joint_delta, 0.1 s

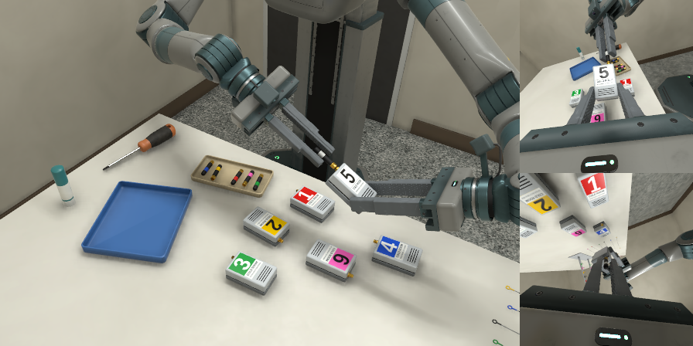R joints 65 -9 -69 74 -97 46 1, 559 398 176, -6 89 -45, -89 15 42, 18. L joints 25 57 -2 68 121 -99 89, 565 495 137, 20 -90 -38, -98 -15 -15, 49. Torso joints 674. Camera 1135 745 702, -58 -49 -65, -65 76 0

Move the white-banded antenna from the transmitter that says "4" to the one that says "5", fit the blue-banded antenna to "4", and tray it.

R510504484500513487183500 L500500500500501500500490
